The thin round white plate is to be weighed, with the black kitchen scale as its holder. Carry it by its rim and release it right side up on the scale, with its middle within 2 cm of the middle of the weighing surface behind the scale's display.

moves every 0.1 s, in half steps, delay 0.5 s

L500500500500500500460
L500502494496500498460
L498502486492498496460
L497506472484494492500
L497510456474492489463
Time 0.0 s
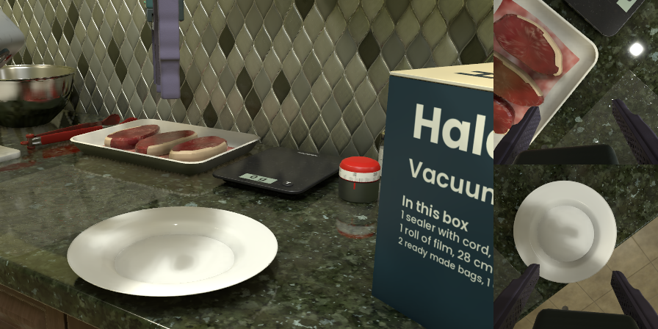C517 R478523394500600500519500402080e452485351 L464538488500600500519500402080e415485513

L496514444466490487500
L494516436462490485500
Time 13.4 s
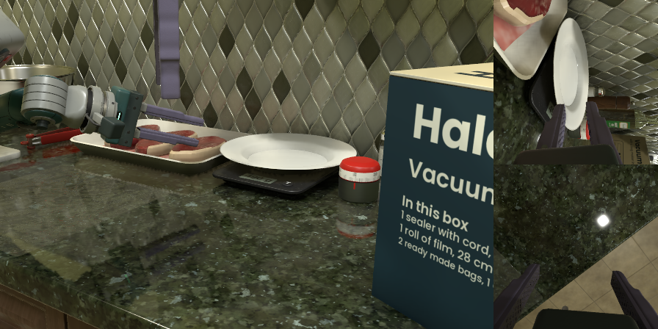C517 R478523394500600500519500402080e451485351 L481553471586529541526404512022e381545472

hold
hold
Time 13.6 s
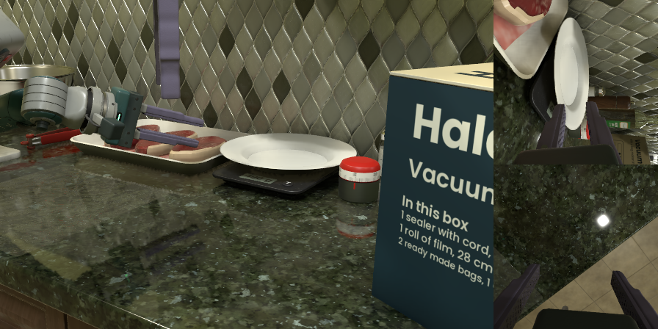C517 R478523394500600500519500402080e451485351 L481553470586529541526404512022e381545472

hold
hold
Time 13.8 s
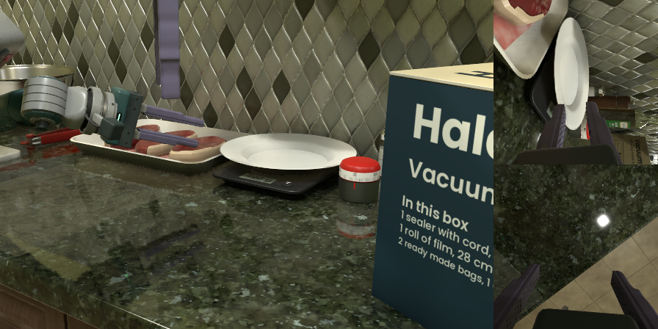C517 R478523394500600500519500402080e451485351 L481553470586529541526404512022e381545472

hold
hold
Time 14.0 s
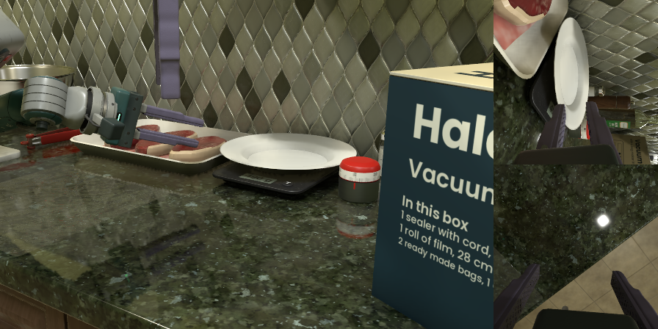C517 R478523394500600500519500402080e451485351 L481553470586529541526404512022e381545472

hold
hold
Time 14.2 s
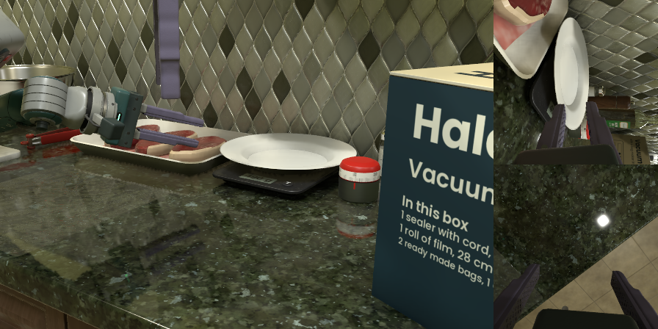C517 R478523394500600500519500402080e451485351 L481553470586529541526404512022e381545472

done
